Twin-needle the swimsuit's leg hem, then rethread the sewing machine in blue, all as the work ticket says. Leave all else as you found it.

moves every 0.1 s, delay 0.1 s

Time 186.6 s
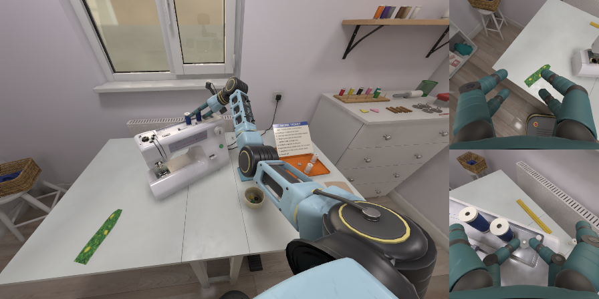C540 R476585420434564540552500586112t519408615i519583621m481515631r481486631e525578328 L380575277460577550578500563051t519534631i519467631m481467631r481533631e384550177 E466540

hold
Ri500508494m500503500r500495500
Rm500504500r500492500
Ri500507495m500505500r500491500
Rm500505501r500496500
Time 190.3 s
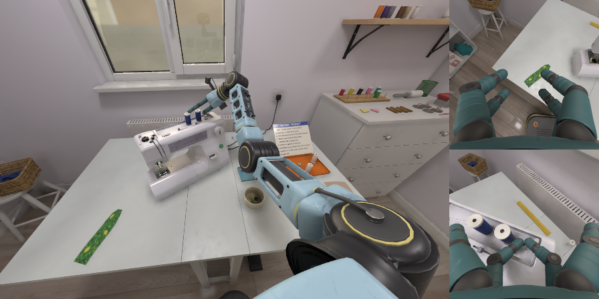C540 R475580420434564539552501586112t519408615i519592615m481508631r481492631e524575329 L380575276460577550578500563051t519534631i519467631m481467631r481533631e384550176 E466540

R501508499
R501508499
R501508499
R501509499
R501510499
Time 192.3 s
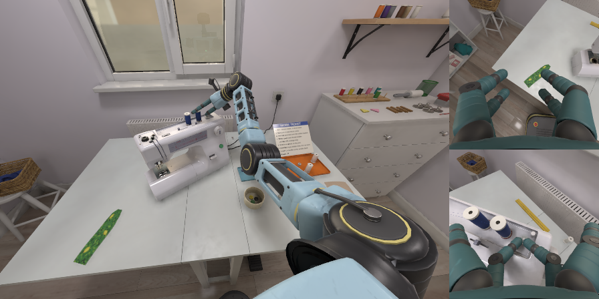C540 R480580418434564540552500585112t519408615i519592615m481506630r481490633e526578328 L380575276460577550578500563051t519534631i519467631m481467631r481533631e384550176 E466540

R546503450504507505500r500501499
R546515451504509506500
R542529457504510507500
R535542463504510506500
R524554473503510505500
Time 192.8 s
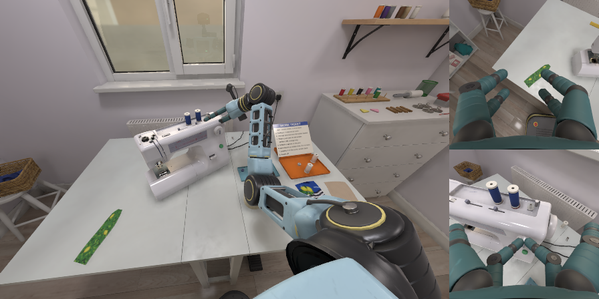C540 R499583399435556552562499578112t519408615i519592615m481508631r481492631e530606312 L380575277460577550578500563051t519534631i519467631m481467631r481533631e384550177 E466540

R515562482502509504500
R505564492502508503500
R499561500502507502500
R492551508
R488541514
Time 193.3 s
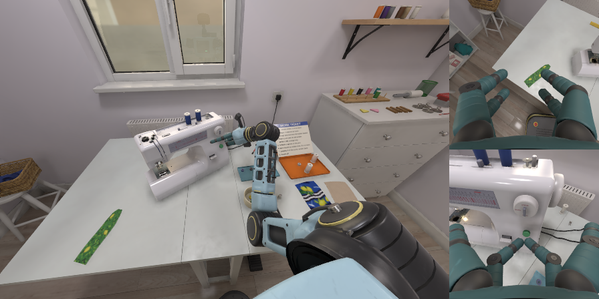C540 R503607394439551561571500570112t519408615i519592615m481508631r481492631e530618293 L380575277460577550578500563051t519534631i519467631m481467631r481533631e384550177 E466540

R486529517
R487520516
R490511514
R492506511
R494503508
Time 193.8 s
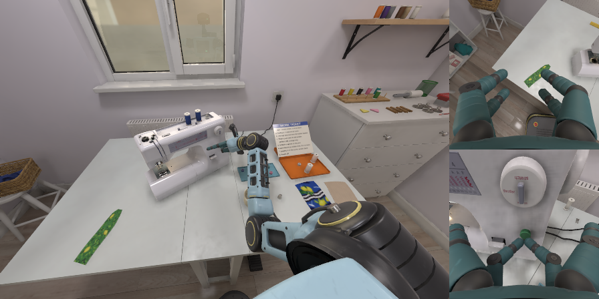C540 R498618400440550562572500570112t519408615i519592615m481508631r481492631e529617294 L380575277460577550578500563051t519534631i519467631m481467631r481533631e384550177 E466540

R495503506m500501500
R496502505m500503501
R496502504m500505503
Rm500508505
hold
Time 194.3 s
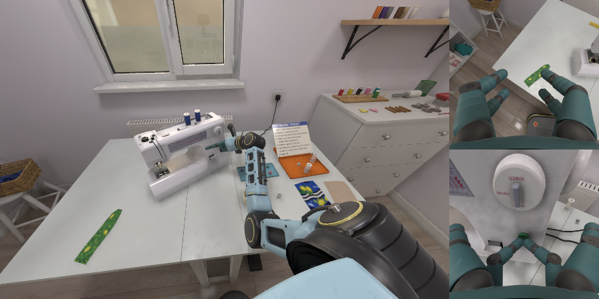C539 R496619403441551562572499569112t519408615i519592615m481505629r481491631e528617297 L380575277460576550578500563051t519534631i519467631m481467631r481533631e383550178 E466540

R496502503500500501500m500510505r500501500
Rm500511505
Rm500513505
R495502504m500515506
Rm500516506
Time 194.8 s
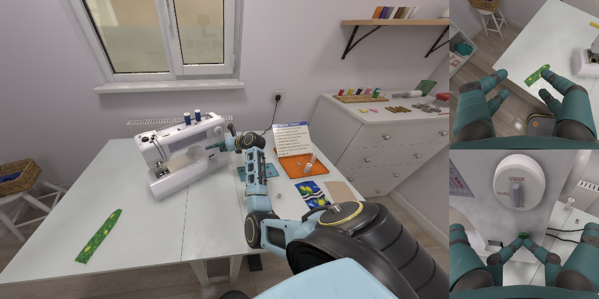C539 R497619403441551563573500569112t519408615i519592615m481506630r481491631e528617297 L380575277460576550578500563051t519534631i519467631m481467631r481533631e383550178 E466540

Rm500517506
Rm500518506
Rm500519506
hold
Rm500520506
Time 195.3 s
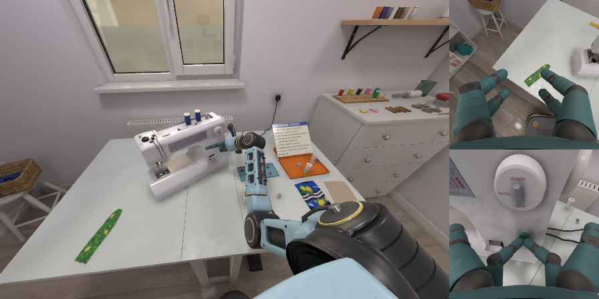C539 R497619403441551563573500569112t519408615i519592615m481506630r481491631e528617297 L380575277460576550578500563051t519534631i519467631m481467631r481533631e383550178 E466540

hold
Rm500521505
hold
hold
Rm500518505
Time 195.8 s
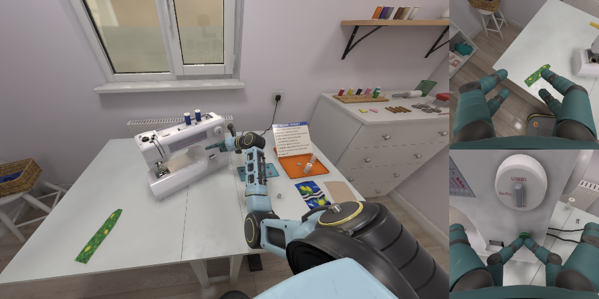C539 R497619403441551562573500569112t519408615i519592615m481507630r481492631e528617297 L380575277460576550578500563051t519534631i519467631m481467631r481533631e383550178 E466540

Rm500515505
Rm500512505
Rm500509505
Rm500507505
Rm500506505
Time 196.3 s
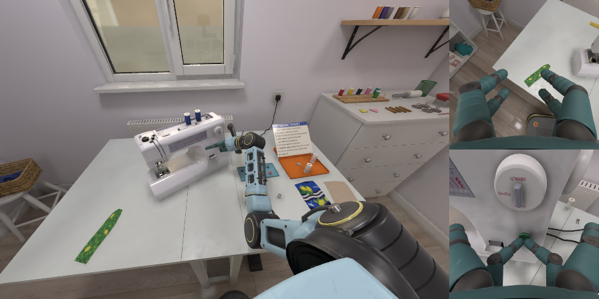C539 R497619403441551562573500569112t519408615i519592615m481506629r481491631e528617297 L380575277460576550578500563051t519534631i519467631m481467631r481533631e383550178 E466540

Rm500506504r500502499
Rm500507505r500504499
Rm500509505r500505498
Rm500511505r500507498
Rm500514506r500503499
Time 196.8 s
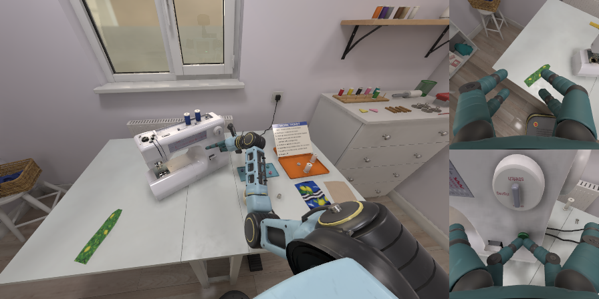C539 R497619403441551563573500569112t519408615i519592615m481505630r481492631e528617297 L380575277460576550578500563051t519534631i519467631m481467631r481533631e383550178 E466540

Rm500517506r500501500
Rm500519506
Rm500521506r500500499
Rm500522506
Rm500523506
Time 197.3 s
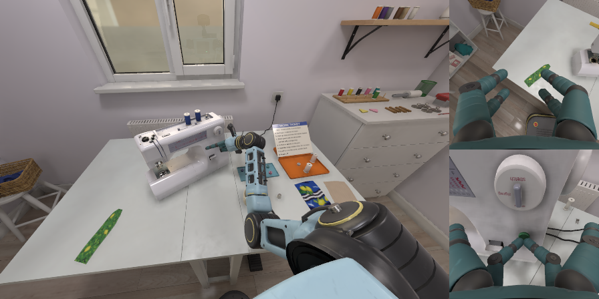C539 R497618403441551562573500569112t519408615i519592615m481507631r481492631e528617297 L380575277460576550578500563051t519534631i519467631m481467631r481533631e383550178 E466540

Rm500524505
Rm500524505
hold
Rm500521505r500500501
Rm500518505
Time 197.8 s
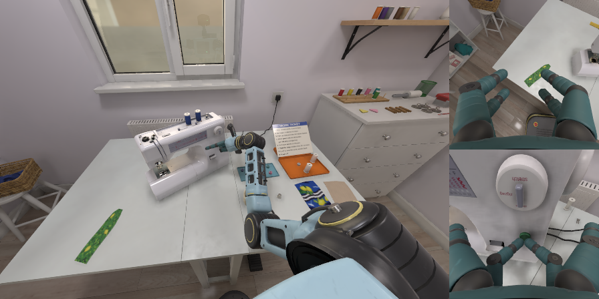C539 R496619403441551562573500569112t519408615i519592615m481508630r481492631e528617297 L380575277460576550578500563051t519534631i519467631m481467631r481533631e383550178 E466540

Rm500515505
Rm500512505
Rm500509505
Rm500507505
Rm500506504r500501499
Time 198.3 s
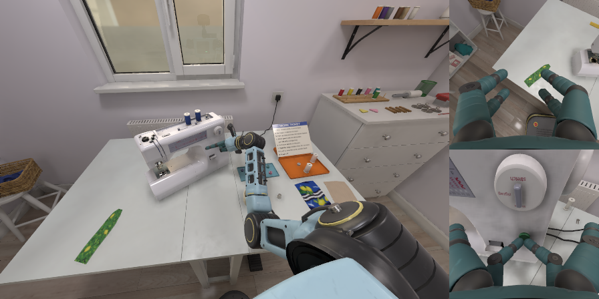C539 R497619403441551562573500569112t519408615i519592615m481507629r481491632e528617297 L380575277460576550578500563051t519534631i519467631m481467631r481533631e383550178 E466540

Rm500506504r500502498
Rm500507505r500504498
Rr500506497
Rm500509505r500505498
Rm500513506r500502500
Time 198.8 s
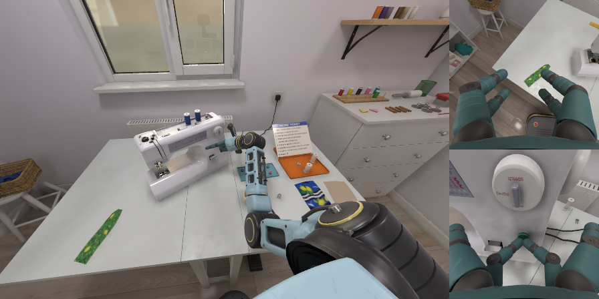C539 R497619403441551563573500569112t519408615i519592615m481505630r481491631e528617297 L380575277460576550578500563051t519534631i519467631m481467631r481533631e383550178 E466540

Rm500516506r500501500
Rm500518506r500501500
Rm500521506r500501500
Rm500522506
Rm500524505
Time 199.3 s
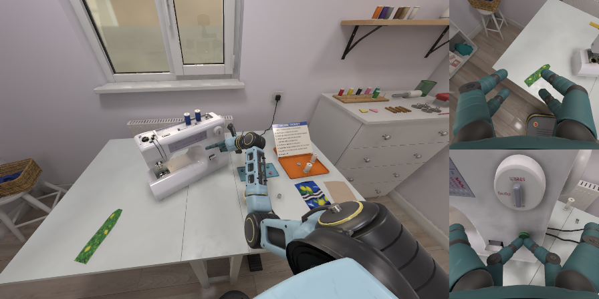C539 R497618403441551563573500569112t519408615i519592615m481506631r481491631e528617297 L380575277460576550578500563051t519534631i519467631m481467631r481533631e383550178 E466540

Rm500524505
hold
Rm500521505
Rm500518505
Rm500516505
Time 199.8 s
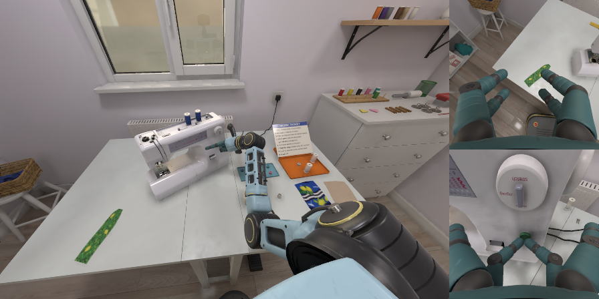C539 R496619403441551562573500569112t519408615i519592615m481508630r481492631e528617297 L380575277460576550578500563051t519534631i519467631m481467631r481533631e383550178 E466540

Rm500512505
Rm500509505
Rm500507505
Rm500505504
Rr500502499
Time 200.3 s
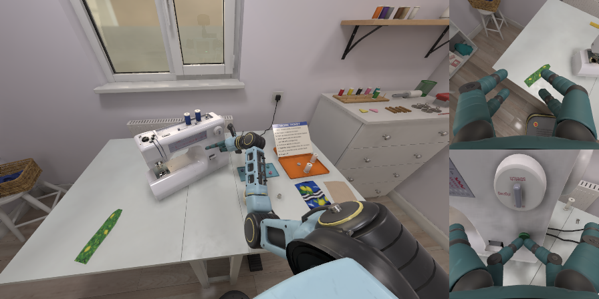C539 R497619403441551562573500569112t519408615i519592615m481506629r481491632e528617297 L380575277460576550578500563051t519534631i519467631m481467631r481533631e383550178 E466540

Rm500507504r500503498
Rr500505498
Rm500508505r500506497
Rm500509505r500505498
Rm500510505r500502500
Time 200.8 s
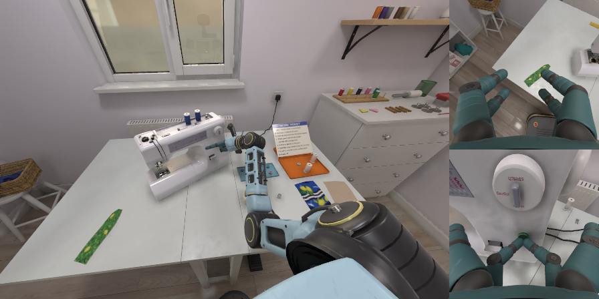C539 R497619403441551563573500569112t519408615i519592615m481505630r481492631e528617297 L380575277460576550578500563051t519534631i519467631m481467631r481533631e383550178 E466540

Rm500512505r500501500
Rm500514505r500501500
Rm500516506r500501500
Rm500517506
Rm500518506
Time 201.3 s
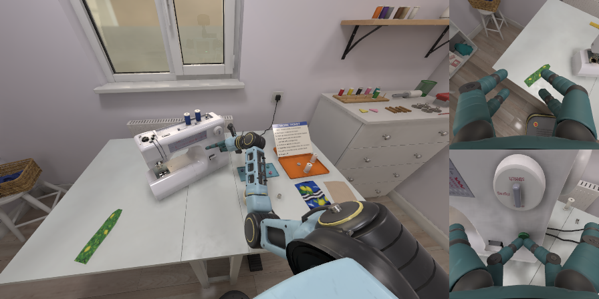C539 R497619403441551563573500569112t519408615i519592615m481506630r481491631e528617297 L380575277460576550578500563051t519534631i519467631m481467631r481533631e383550178 E466540

hold
Rm500519506
hold
hold
Rm500519506
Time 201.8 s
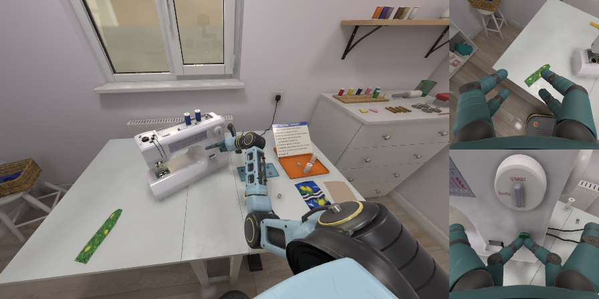C539 R497619403441551562573500569112t519408615i519592615m481507630r481492632e528617297 L380575277460576550578500563051t519534631i519467631m481467631r481533631e383550178 E466540

hold
hold
hold
hold
Rm500520506
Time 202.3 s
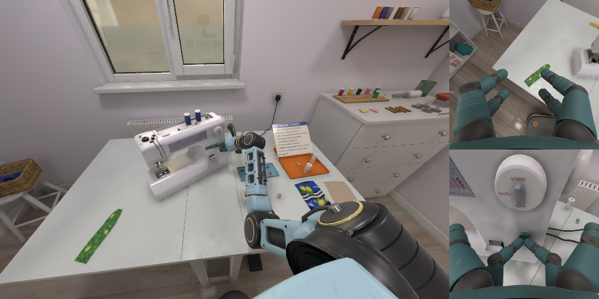C539 R497619403441551562573500569112t519408615i519592615m481507630r481492632e528617297 L380575277460576550578500563051t519534631i519467631m481467631r481533631e383550178 E466540

hold
hold
hold
hold
hold
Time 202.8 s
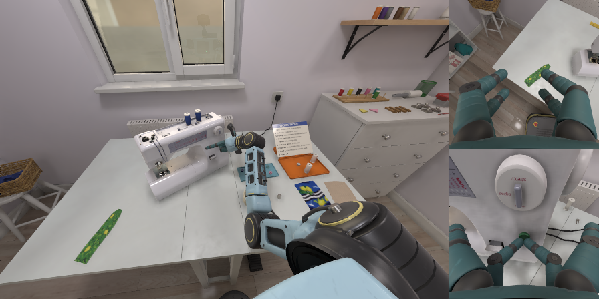C539 R497619403441551562573500569112t519408615i519592615m481507630r481492632e528617297 L380575277460576550578500563051t519534631i519467631m481467631r481533631e383550178 E466540

hold
hold
Rm500519506
hold
hold
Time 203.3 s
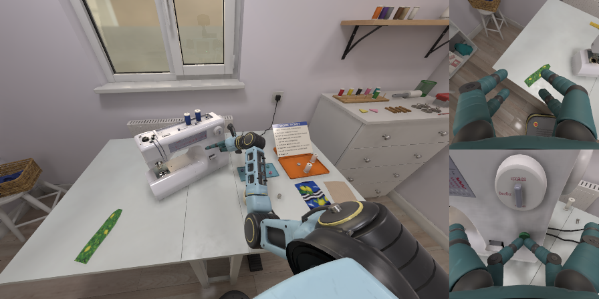C539 R497619403441551562573500569112t519408615i519592615m481507630r481492632e528617297 L380575277460576550578500563051t519534631i519467631m481467631r481533631e383550178 E466540

hold
hold
hold
hold
Rm500518506
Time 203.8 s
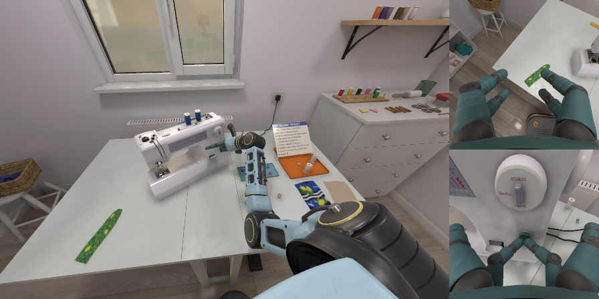C539 R497619403441551562573500569112t519408615i519592615m481507630r481492632e528617297 L380575277460576550578500563051t519534631i519467631m481467631r481533631e383550178 E466540

hold
hold
hold
hold
hold
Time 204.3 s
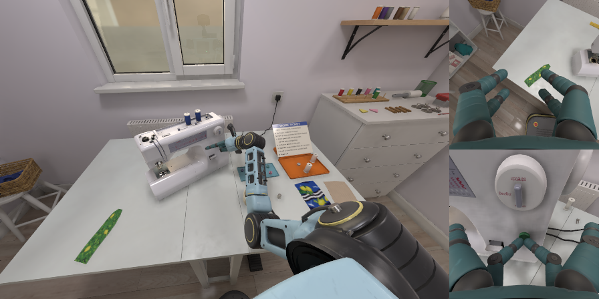C539 R497619403441551562573500569112t519408615i519592615m481507630r481492632e528617297 L380575277460576550578500563051t519534631i519467631m481467631r481533631e383550178 E466540

hold
hold
hold
hold
hold
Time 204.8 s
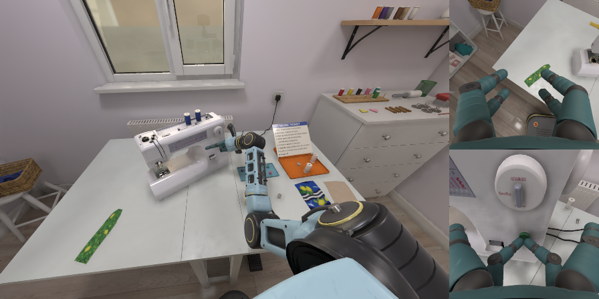C539 R497619403441551562573500569112t519408615i519592615m481507630r481492632e528617297 L380575277460576550578500563051t519534631i519467631m481467631r481533631e383550178 E466540

hold
hold
hold
hold
hold
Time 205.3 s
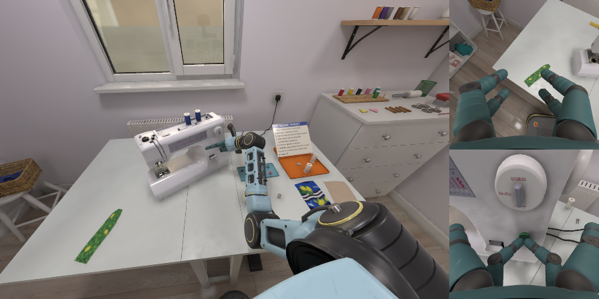C539 R497619403441551562573500569112t519408615i519592615m481507630r481492632e528617297 L380575277460576550578500563051t519534631i519467631m481467631r481533631e383550178 E466540

hold
hold
hold
hold
Rm500517506
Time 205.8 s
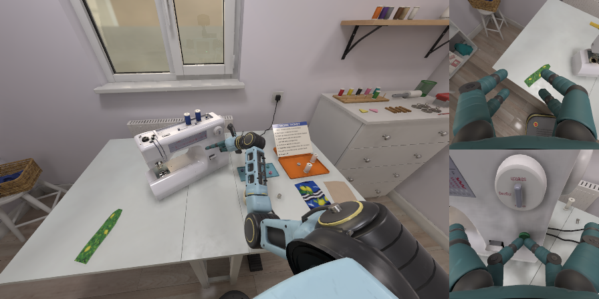C539 R497619403441551562573500569112t519408615i519592615m481507630r481492632e528617297 L380575277460576550578500563051t519534631i519467631m481467631r481533631e383550178 E466540

hold
hold
hold
hold
hold
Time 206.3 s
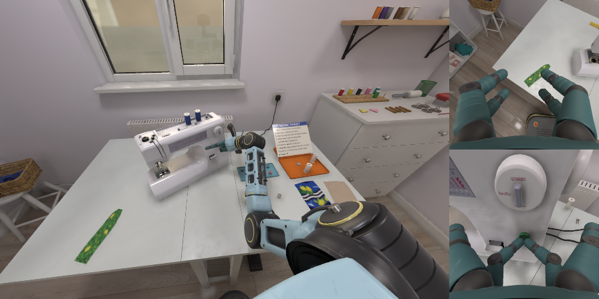C539 R497619403441551562573500569112t519408615i519592615m481507630r481492632e528617297 L380575277460576550578500563051t519534631i519467631m481467631r481533631e383550178 E466540

hold
hold
hold
Rm500518506
hold
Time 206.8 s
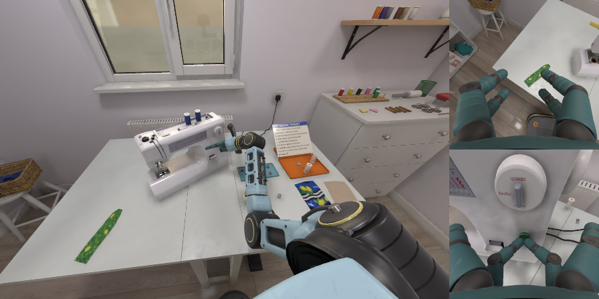C539 R497619403441551562573500569112t519408615i519592615m481507630r481492632e528617297 L380575277460576550578500563051t519534631i519467631m481467631r481533631e383550178 E466540

hold
hold
hold
hold
hold
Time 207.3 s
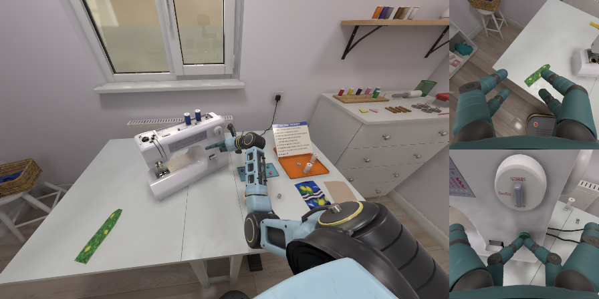C539 R497619403441551562573500569112t519408615i519592615m481507630r481492632e528617297 L380575277460576550578500563051t519534631i519467631m481467631r481533631e383550178 E466540

hold
hold
hold
hold
hold
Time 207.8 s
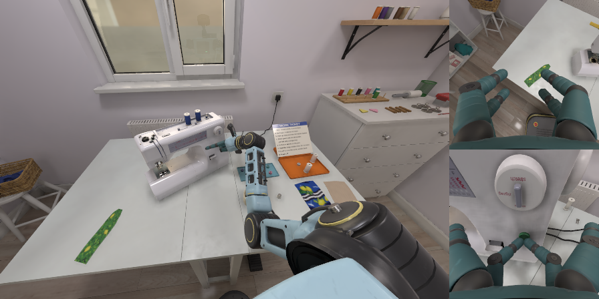C539 R497619403441551562573500569112t519408615i519592615m481507630r481492632e528617297 L380575277460576550578500563051t519534631i519467631m481467631r481533631e383550178 E466540

hold
Rm500519506
hold
hold
hold
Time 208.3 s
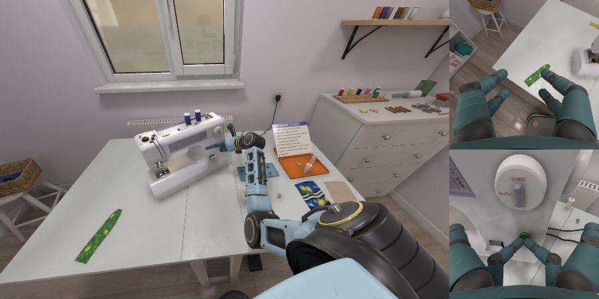C539 R497619403441551562573500569112t519408615i519592615m481507630r481492632e528617297 L380575277460576550578500563051t519534631i519467631m481467631r481533631e383550178 E466540

hold
hold
hold
hold
hold
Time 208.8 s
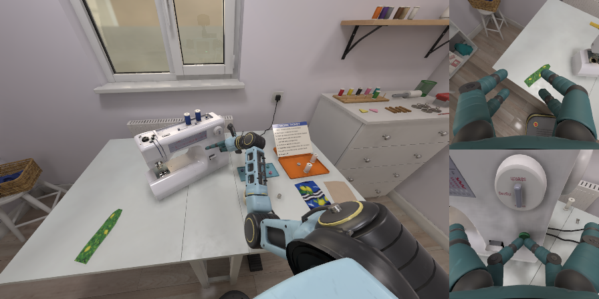C539 R497619403441551562573500569112t519408615i519592615m481507630r481492632e528617297 L380575277460576550578500563051t519534631i519467631m481467631r481533631e383550178 E466540

hold
hold
hold
hold
hold
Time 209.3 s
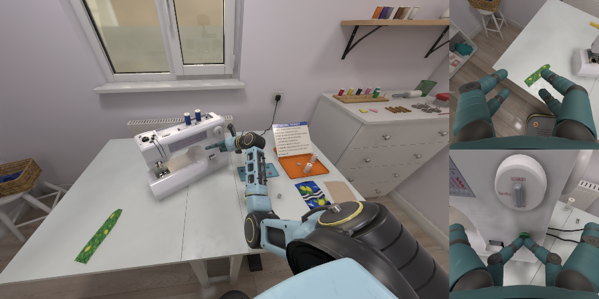C539 R497619403441551562573500569112t519408615i519592615m481507630r481492632e528617297 L380575277460576550578500563051t519534631i519467631m481467631r481533631e383550178 E466540

hold
hold
hold
hold
hold
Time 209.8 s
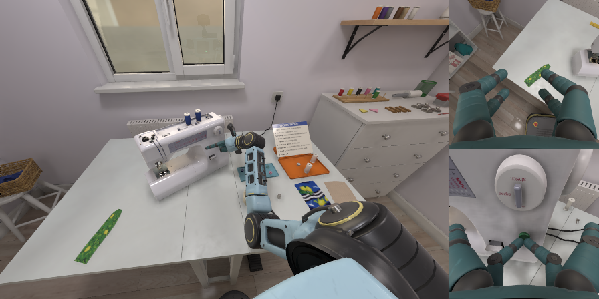C539 R497619403441551562573500569112t519408615i519592615m481507630r481492632e528617297 L380575277460576550578500563051t519534631i519467631m481467631r481533631e383550178 E466540

hold
hold
hold
hold
hold
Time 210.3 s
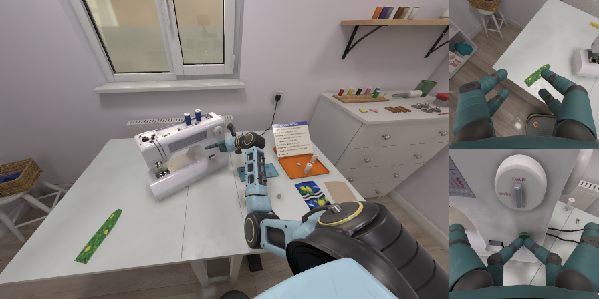C539 R497619403441551562573500569112t519408615i519592615m481507630r481492632e528617297 L380575277460576550578500563051t519534631i519467631m481467631r481533631e383550178 E466540

hold
hold
hold
hold
hold
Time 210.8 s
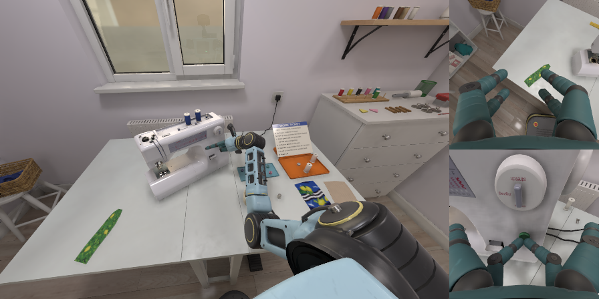C539 R497619403441551562573500569112t519408615i519592615m481507630r481492632e528617297 L380575277460576550578500563051t519534631i519467631m481467631r481533631e383550178 E466540

hold
hold
hold
hold
hold
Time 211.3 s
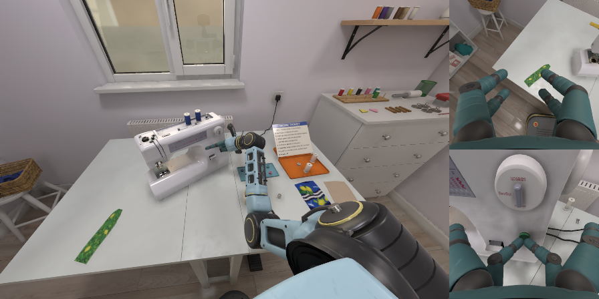C539 R497619403441551562573500569112t519408615i519592615m481507630r481492632e528617297 L380575277460576550578500563051t519534631i519467631m481467631r481533631e383550178 E466540

hold
hold
hold
hold
hold
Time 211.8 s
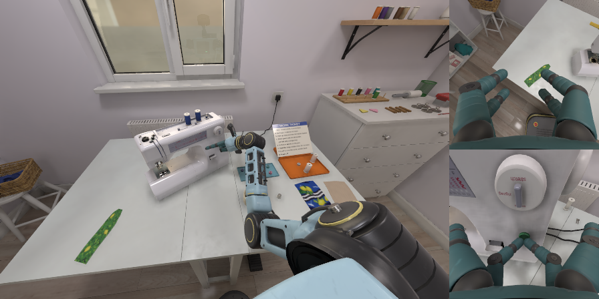C539 R497619403441551562573500569112t519408615i519592615m481507630r481492632e528617297 L380575277460576550578500563051t519534631i519467631m481467631r481533631e383550178 E466540

hold
hold
hold
hold
hold
